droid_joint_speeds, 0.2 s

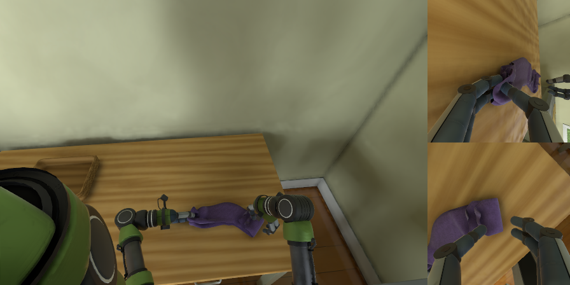R joints -21 -1 117 27 -86 139, 440 -31 816, -1 -1 -100, -39 -92 1, 41, tips 0 -29 145, 12 28 147, -12 28 147. L joints 48 -17 100 87 -108 65, 385 238 768, 54 -57 -62, 12 -67 73, 0, tips 0 10 145, 12 -3 147, -12 -3 146. Torso joints 560. Base. Head 21 47. Camera 107 29 1566, 64 24 -73, 36 -93 0

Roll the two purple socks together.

[0.30, -0.24, 0.18, 0.43, 0.18, -0.29, 0.68, 0.000, 0.000, 0.000, 0.000, 0.000, 0.000, 0.000, 0.000, 0.000, 0.00, 0.00, -0.01, 0.00, 0.00, 0.00, 1.00, 0.000, 0.000, 0.000, 0.000, 0.000, 0.000, 0.000, 0.000, 0.000, 0.000, 0.000, 0.000, 0.00, 0.00, 0.00]
